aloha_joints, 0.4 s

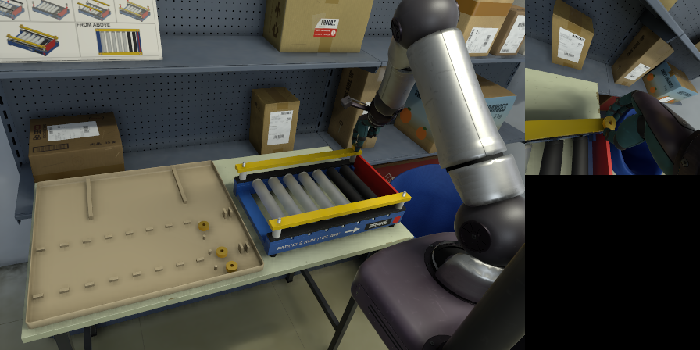R joints -5 49 -33 96 74 13 -48, 608 -195 129, 0 2 -100, 85 -52 -1, 20, tips 16 31 124, 24 65 126, 6 66 126, -10 42 56, -22 42 51. Torso joints 666. Base. Camera -156 539 710, 71 -38 -59, -39 -91 13
[-0.086, 0.849, -0.576, 1.680, 1.292, 0.228, -0.841, 0.20, 0.016, 0.031, 0.124, 0.024, 0.065, 0.126, 0.006, 0.066, 0.126, -0.010, 0.042, 0.056, -0.022, 0.042, 0.051, 0.666, 0.000, 0.000, 0.000]

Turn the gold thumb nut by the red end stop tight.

[-0.469, 1.151, -1.089, 1.622, 1.093, 0.468, 0.057, 0.05, 0.016, 0.043, 0.120, 0.023, 0.057, 0.123, 0.006, 0.058, 0.123, -0.010, 0.042, 0.056, -0.021, 0.041, 0.051, 0.665, 0.000, 0.000, 0.000]
